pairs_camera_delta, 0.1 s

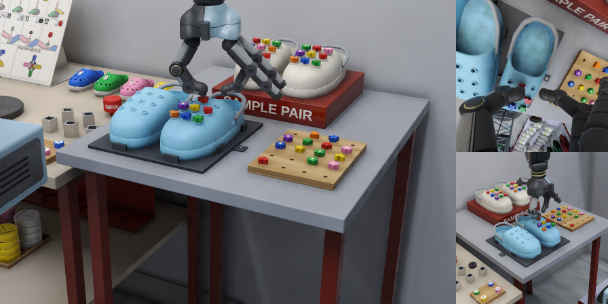R -26 -113 1353, 5 92 39, 99 1 -15, 24, tips 0 -25 158, 30 124 157, 0 23 160, -30 123 159. Camera 1386, 1 -92 -40

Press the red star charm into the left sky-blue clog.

position x=+2 y=+5 z=+1 rotation rx=-0.1 ry=+0.2 rz=-0.5 grip=+1 thumb thumb_x=+0 thumb_y=+0 thumb_z=+1 index index_x=+0 index_y=+0 index_z=+0 middle middle_x=+0 middle_y=+1 middle_z=+0 ring ring_x=+0 ring_y=+3 ring_z=-2
